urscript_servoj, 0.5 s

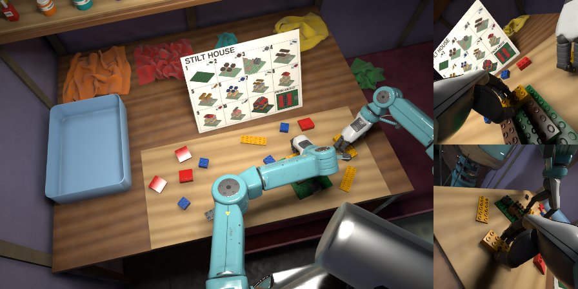R joints 81 42 -74 61 113 -86 -94, 547 -274 810, 0 0 -100, -31 95 0, 25, tips 15 26 124, 24 66 125, 6 66 125. L joints 87 -6 -89 80 36 -93 96, 534 -96 840, 2 -2 -100, -98 -17 -2, 25, tips 16 -27 124, 24 -67 125, 7 -66 124. Torso joints 218. Base. Camera 114 217 1851, 46 -4 -89, -20 -98 -7
servoj([1.4204, 0.7378, -1.2909, 1.0571, 1.9733, -1.5034, -1.6435]) # right
rq_move(188) # right
set_thumb([0.015, 0.026, 0.124]) # right
set_index([0.024, 0.066, 0.125]) # right
set_middle([0.006, 0.066, 0.125]) # right
servoj([1.5099, -0.1067, -1.5483, 1.4041, 0.6350, -1.6273, 1.6682]) # left
rq_move(189) # left
set_thumb([0.016, -0.027, 0.124]) # left
set_index([0.024, -0.067, 0.125]) # left
set_middle([0.007, -0.066, 0.124]) # left
set_torso([0.218])
set_base([0.000, 0.000, 0.0000])

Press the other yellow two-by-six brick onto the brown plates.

servoj([1.4238, 0.7255, -1.2908, 1.0304, 1.9727, -1.5109, -1.6556]) # right
rq_move(227) # right
set_thumb([0.018, 0.049, 0.116]) # right
set_index([0.022, 0.053, 0.121]) # right
set_middle([0.006, 0.054, 0.120]) # right
servoj([1.4892, -0.1108, -1.5672, 1.3796, 0.6332, -1.6053, 1.6638]) # left
rq_move(228) # left
set_thumb([0.020, -0.065, 0.107]) # left
set_index([0.021, -0.047, 0.118]) # left
set_middle([0.005, -0.048, 0.116]) # left
set_torso([0.217])
set_base([0.000, 0.000, -0.0002])
